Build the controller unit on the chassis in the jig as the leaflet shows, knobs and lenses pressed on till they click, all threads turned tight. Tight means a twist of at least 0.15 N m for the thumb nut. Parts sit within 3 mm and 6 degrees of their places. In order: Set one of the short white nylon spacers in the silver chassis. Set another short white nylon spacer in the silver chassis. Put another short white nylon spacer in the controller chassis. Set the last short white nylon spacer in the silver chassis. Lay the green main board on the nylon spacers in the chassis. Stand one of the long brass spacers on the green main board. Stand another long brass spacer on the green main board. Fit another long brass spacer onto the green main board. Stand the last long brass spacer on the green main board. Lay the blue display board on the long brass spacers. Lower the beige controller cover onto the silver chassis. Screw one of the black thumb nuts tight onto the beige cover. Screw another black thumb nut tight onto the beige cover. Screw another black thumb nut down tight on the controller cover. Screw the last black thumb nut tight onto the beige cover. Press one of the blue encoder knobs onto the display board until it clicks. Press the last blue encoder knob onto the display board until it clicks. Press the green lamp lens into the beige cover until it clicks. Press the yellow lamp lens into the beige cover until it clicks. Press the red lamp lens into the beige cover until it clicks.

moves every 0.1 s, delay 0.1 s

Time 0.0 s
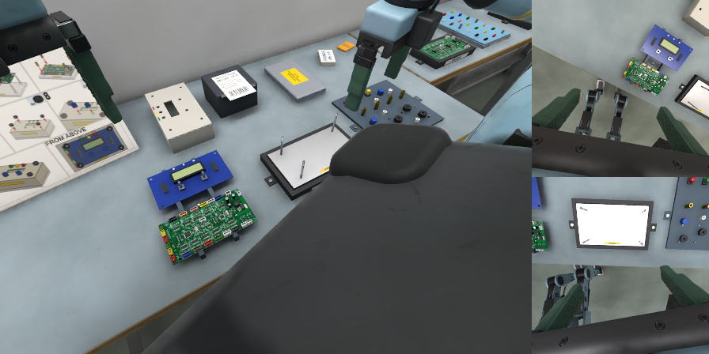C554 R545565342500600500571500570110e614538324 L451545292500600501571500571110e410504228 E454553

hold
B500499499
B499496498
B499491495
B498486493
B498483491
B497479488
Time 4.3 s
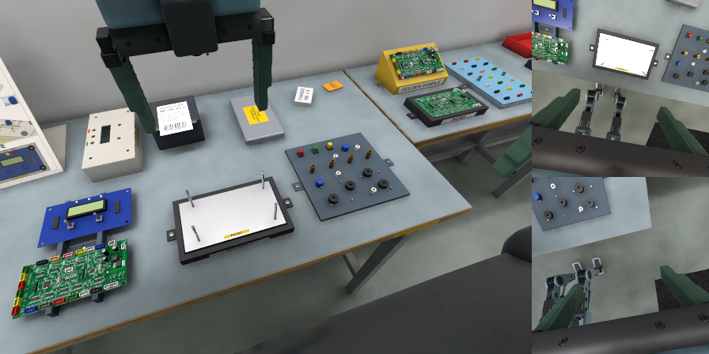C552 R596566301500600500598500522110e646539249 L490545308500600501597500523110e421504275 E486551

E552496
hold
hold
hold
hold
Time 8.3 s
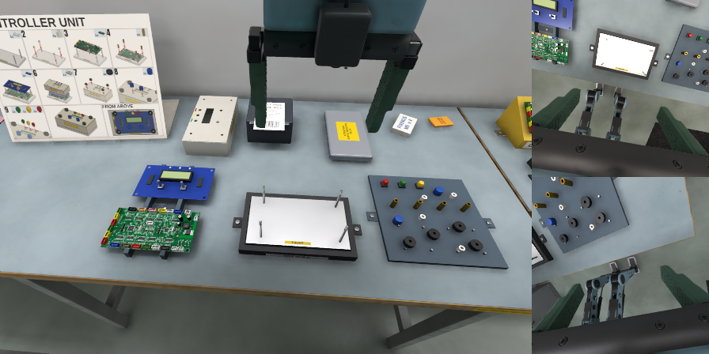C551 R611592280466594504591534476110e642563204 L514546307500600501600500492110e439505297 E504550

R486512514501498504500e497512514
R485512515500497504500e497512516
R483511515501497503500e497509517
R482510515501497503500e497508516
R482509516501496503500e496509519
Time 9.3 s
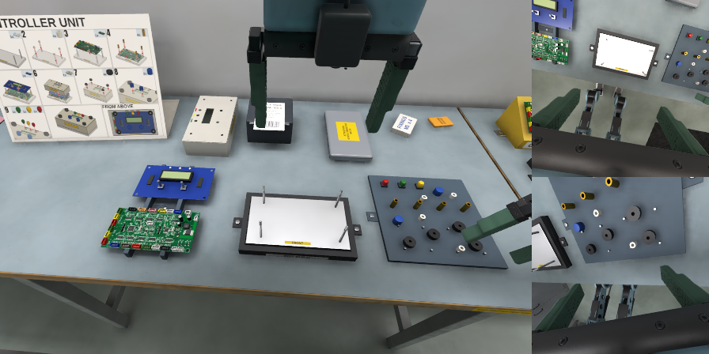C551 R591603297456590500589544490110e638573224 L514546307500600501600500492110e439505297 E504550

R483505514501495499500e496497520
R484505513501495499500e496496520
R485504513501495498500e497493520
R486503512501495497500e496492521
R487502512501495496500e496491520
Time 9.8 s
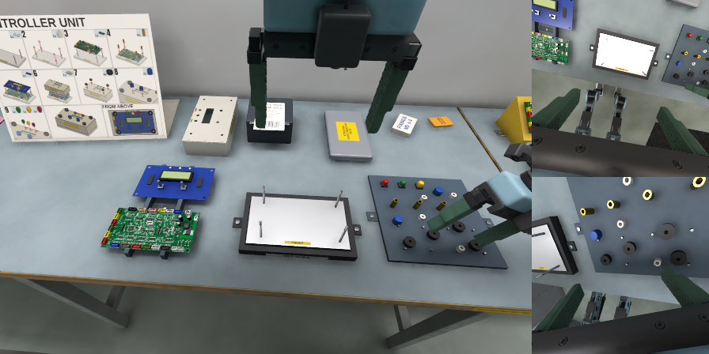C551 R582606305459591497591541499110e636571236 L514546307500600501600500492110e439505297 E504550

R489502511501495496500e496490519
R491502511501495496500e496489518
R493501510501496495500e497488516
R494501510501497495500e497488515
R495501510501497495500e497487514
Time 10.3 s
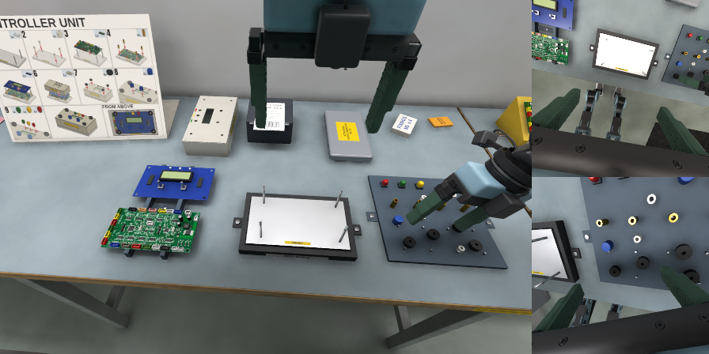C551 R577607311468595495594532508110e634565246 L514546307500600501600500492110e439505297 E504550

R497500509502496494500e497486513
R499500508502496494500e497486512
R501500508501497494500e497487511
R502499508501498494500e497487510
R503499507501498494500e497486509
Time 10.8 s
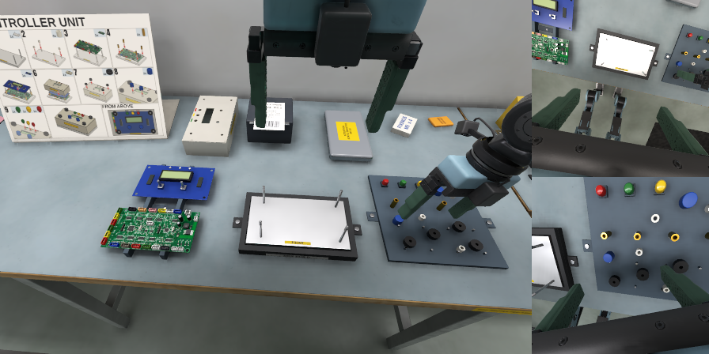C551 R576607316479598496597521515110e632558254 L514546307500600501600500492110e439505297 E504550

R504499507501499495500e498486507
R504498507502499495500e498487506
R504498506502499495500e498489505
R505498505501499495500e498489505
R506499505501499495500e498489505
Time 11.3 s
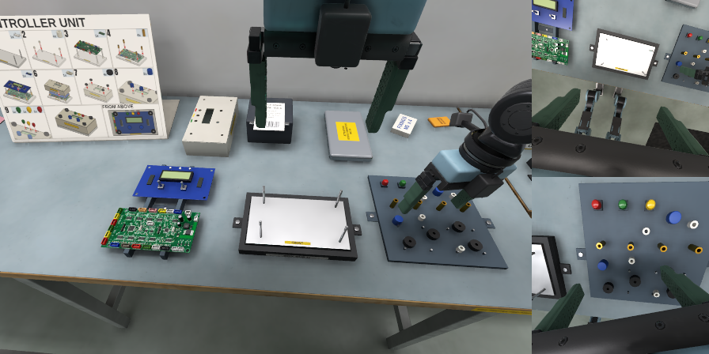C551 R579606319490599498598511518110e631551258 L514546307500600501600500492110e439505297 E504550

R505498505501499496500e498490504
R505497504501499497500e499491502
R505498503501500497500e499492502
R505499503500500497500e499493502
R504498503500500497500e498495503
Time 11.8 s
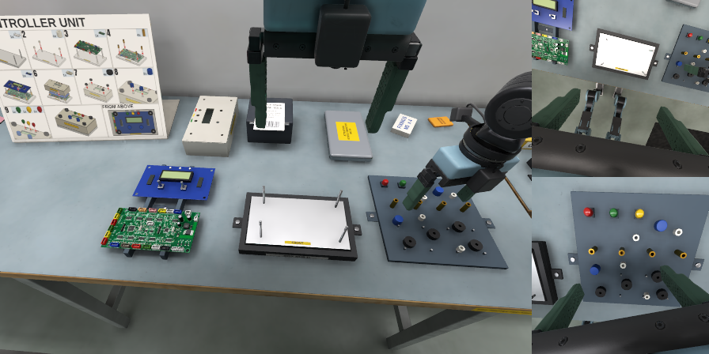C551 R582605321497600499598503519110e630545260 L514546307500600501600500492110e439505297 E504550

R503499502e500496500
R502499501501500499500e500496500
hold
R501500501500499499500
hold
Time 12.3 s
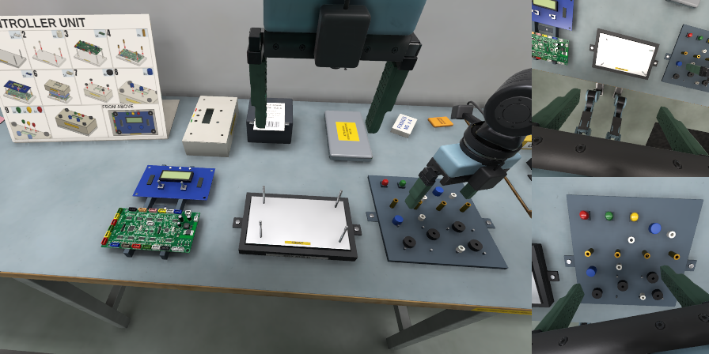C551 R583605322500600500598500520110e630543260 L514546307500600501600500492110e439505297 E504550

R500500500500500500500
hold
hold
R500500500500500500494
R499501500500500500478
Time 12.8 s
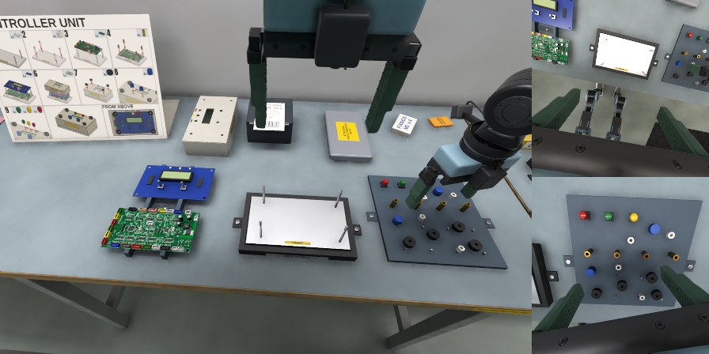C551 R583605322500600500598500520109e630543260 L514546307500600501600500492110e439505297 E504550

R499504500
R499507499500500500477
R499508499
R499509499500500500473
R499511499
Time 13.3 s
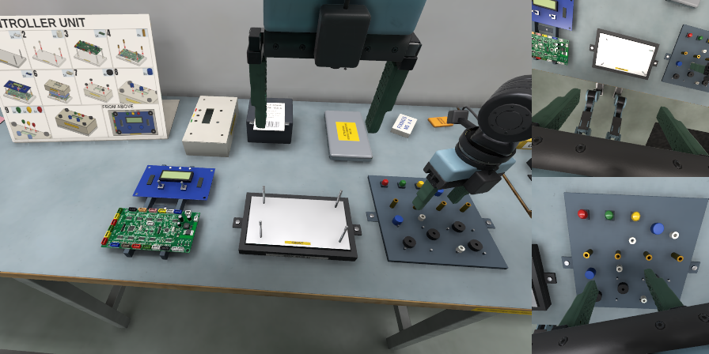C551 R583608322500600500598500520060e630544261 L514546307500600501600500492110e439505297 E504550

R499511499500499500475
R499510499
R499510499500500499488
R500512499
R500513500500500500500
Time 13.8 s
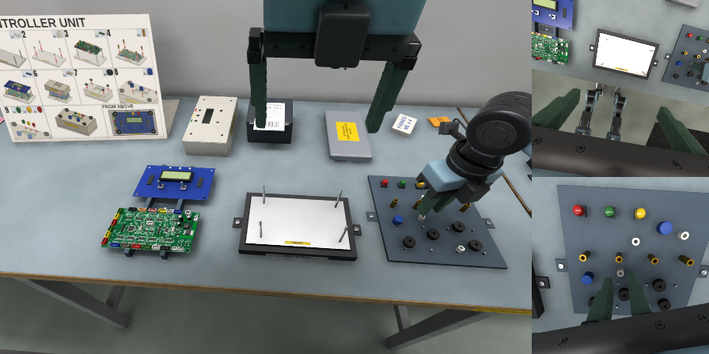C551 R582614322501600500598499521021e629547261 L514546307500600501600500492110e439505297 E504550

R500515500
R500515500
R500511500
R500506500
hold
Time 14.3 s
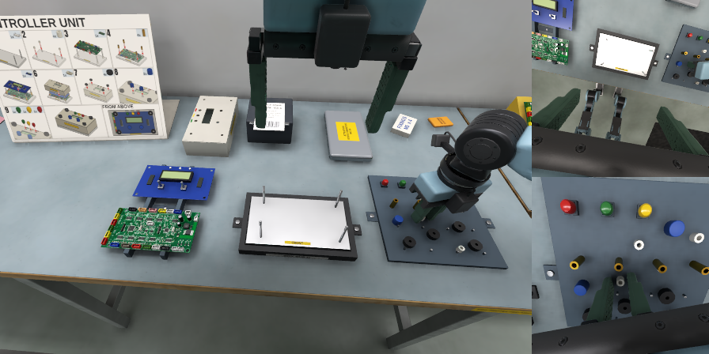C551 R582621321500600500598500521021e628550261 L514546307500600501600500492110e439505297 E504550

hold
R500500500500500500479
hold
hold
hold
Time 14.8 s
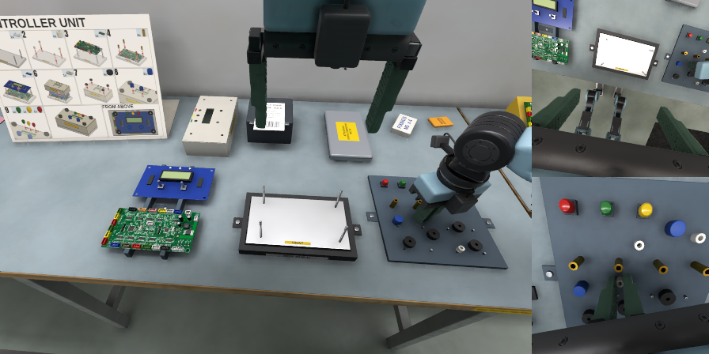C551 R582621321500600500598500521010e629550261 L514546307500600501600500492110e439505297 E504550

hold
L498497500500498500500
L496495500500496500500
L492496501500492500500
L487499502500488500500
L481502502500485500500
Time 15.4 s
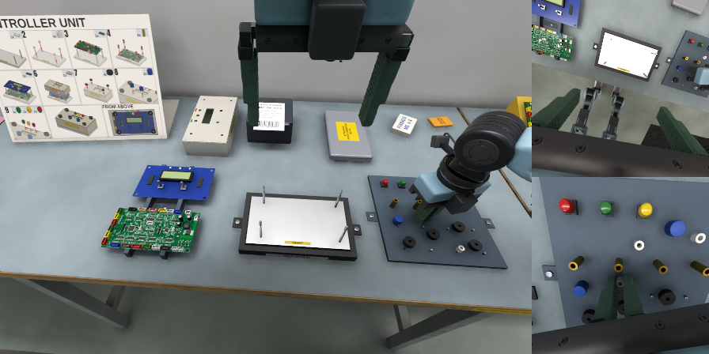C551 R582621321500600500598500521010e628550261 L511545307500600501600500501110e437504297 E504550

L476506502500483500500
L473509503500482500500
R500498500 L472512503499482500497
R500493500 L471514503499483500500e471503496
R498486500e501491500 L470516503500483500500e470503495
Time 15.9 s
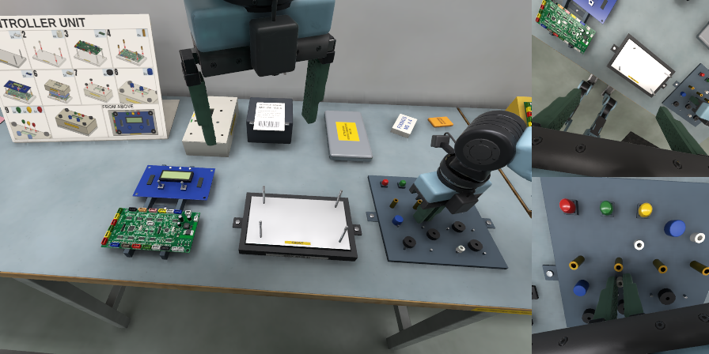C551 R582620321500600500598500521010e629550261 L498549309501600500594499534107e424505296 E504550

R491475499e499487503 L469518503500482500500e469506495
R480466497e496486506 L469519503500483500500e470508494
R467467495e491488513 L468521503500483500500e470509493
R458472494e485489519 L468522503500482500500
R452478494e481491522 L468523503500482500500
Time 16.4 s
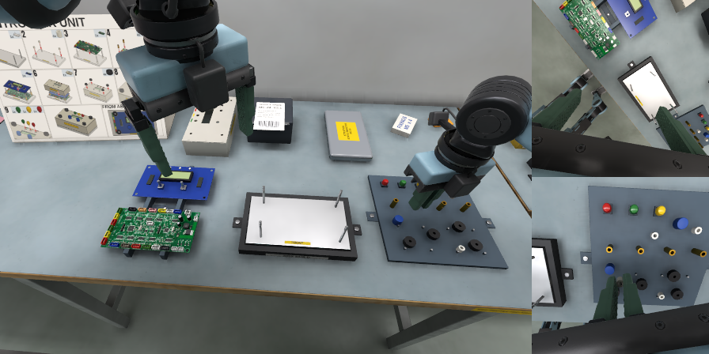C551 R571605320501600500598499521010e627544264 L480560311501600501577499563107e406508293 E504550

R449482493e477492524 L468524503499483500497
R448485493e472493526 L468526503499483500500
R448488493e469494526 L469528503500482501500
R447491493e467495525 L469529504500482501500
R446493492e462495525 L470531503500483500500
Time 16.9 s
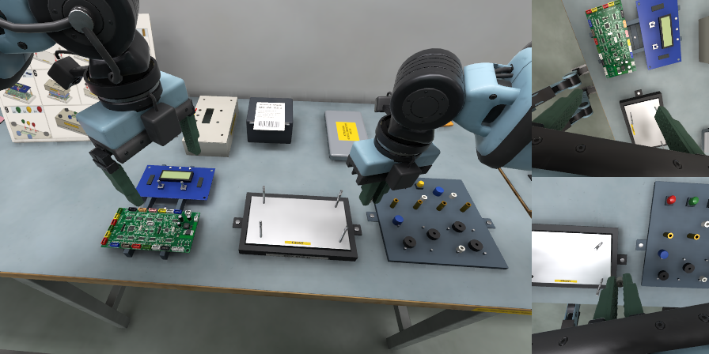C551 R540596316501600500598499521010e609539281 L461576313501600500549500587104e389517287 E504550

R446495492 L471534503500483500500
R446496493 L472535503500482500500
R447499493 L474538502500482500500
R448501493 L477541502500483501500
R451505493e458501512 L482541501500487501500
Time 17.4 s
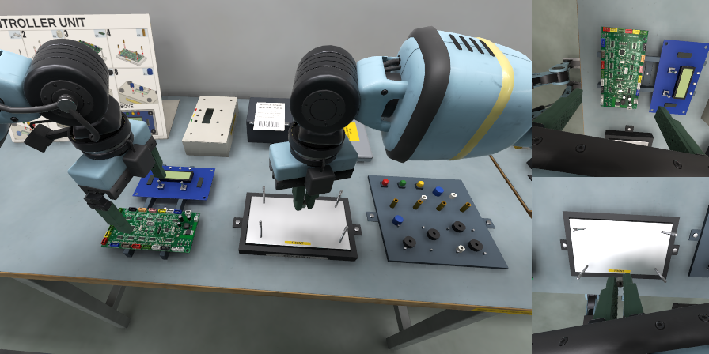C551 R513594312501600500598499521010e590538291 L448594315501600500520500598104e379526282 E504550

R457509494e460502509 L487538501500490500500
R473511496500500501500e475506505 L493527500500494500500
R488512498e489506502 L498517500
R498507500 L501508500
R500502500
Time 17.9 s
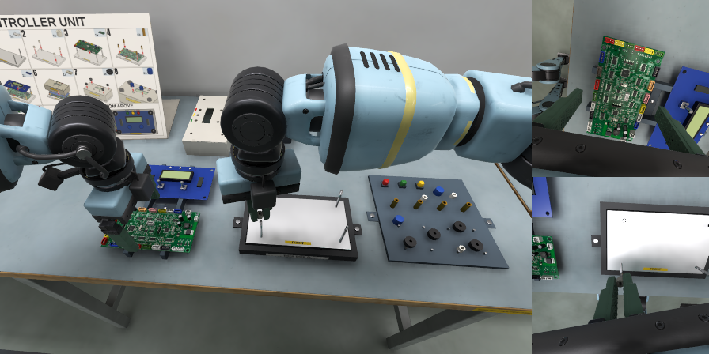C551 R497599310501600500598499520010e573540295 L443610315500600500507500600104e377534281 E504550

hold
hold
R501502499
R501505498
R501506499
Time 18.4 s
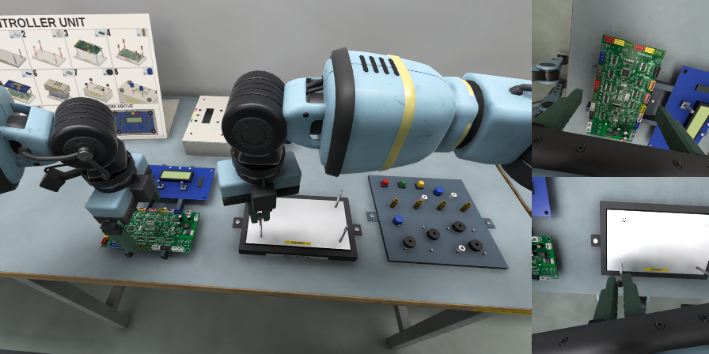C551 R497600310500600500598500521010e573541295 L443610315500600500507500600104e377534281 E504550

R501506500
R500506500
R500505500
R500503500
hold
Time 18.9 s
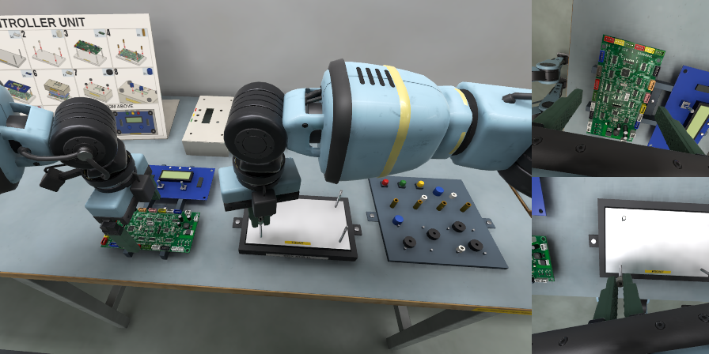C551 R497603309500600500598500521010e573542295 L443610315500600500507500600104e377534281 E504550

hold
R500506500
R500514500
R500522500
R500526500
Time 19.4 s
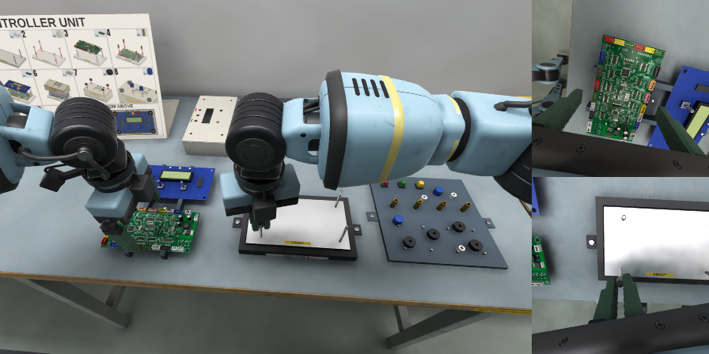C551 R497608310500600500598500520010e573544295 L443610315500600500507500600104e377534281 E504550

R500523500
R500517499500500500511
R500509500
hold
hold
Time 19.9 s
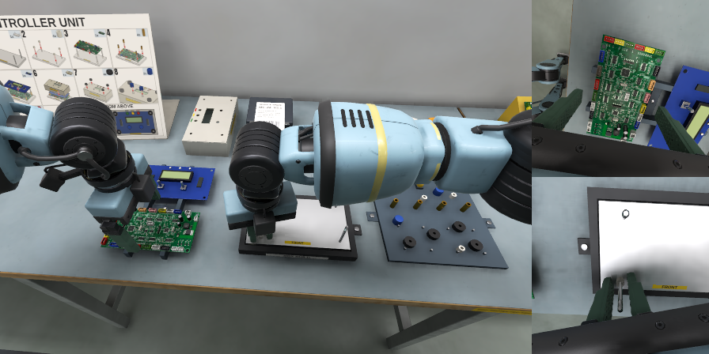C551 R497617309500600500598500521021e573551295 L443610315500600500507500600104e377534281 E504550

R500498500
R500493500
R500486500
R500475500e501483501
R501465500
R506466501500501500500
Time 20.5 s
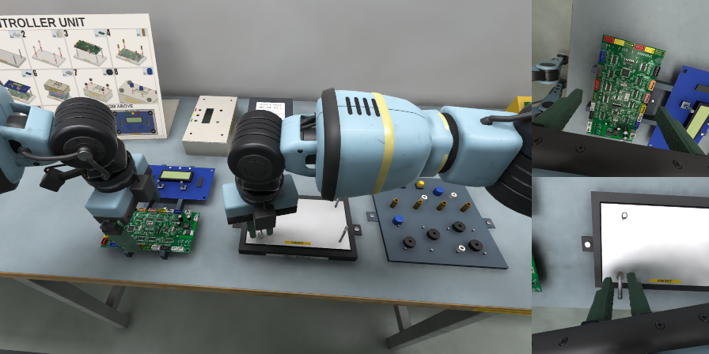C551 R497610309500600500598500520021e573546295 L443610315500600500507500600104e377534281 E504550

R513472503500502500500
R528480508500503500500
R542488512500504500500
R550494514500505499500e541494488
R551497514500504499500e539494486
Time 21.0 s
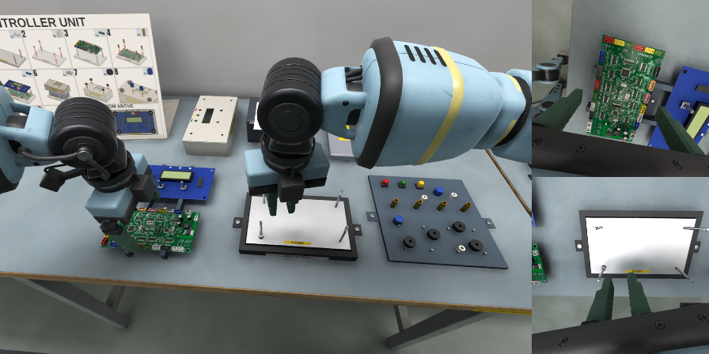C551 R509597313500600501599500516021e585540293 L443610315501600500507500600104e377534281 E504550

R551499514499504500500
R551501514499504500500
R551504514500504500500
R550505514500504500500
R550505514500504500500e529500480
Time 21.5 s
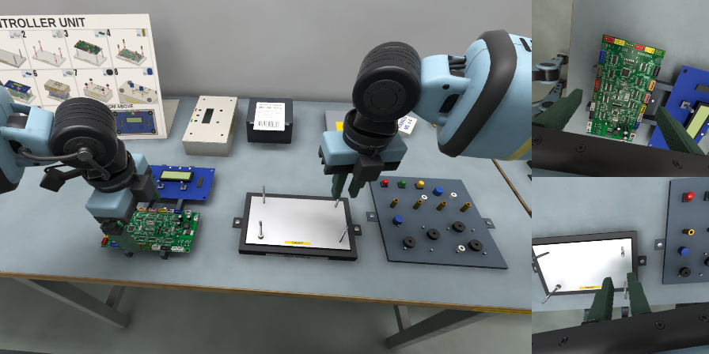C551 R538597320500600500600500508021e606540283 L443610315501600500507500600104e377534281 E504550

R550506514500504499500
R550508514500504499500
R550510514500504500500
R550512514501504500500
R549514514501505499500e515503484
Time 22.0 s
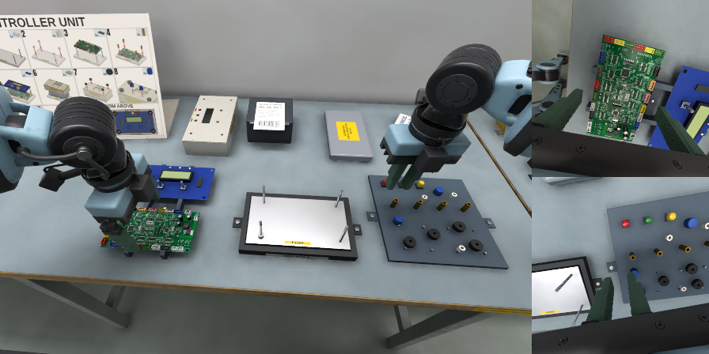C551 R566600328500600499600500500021e619542272 L443610315500600500507500600104e377534281 E504550

R544517512500505499500
R536518510500504500500
R523517506500502500500
R511512503
R503507501
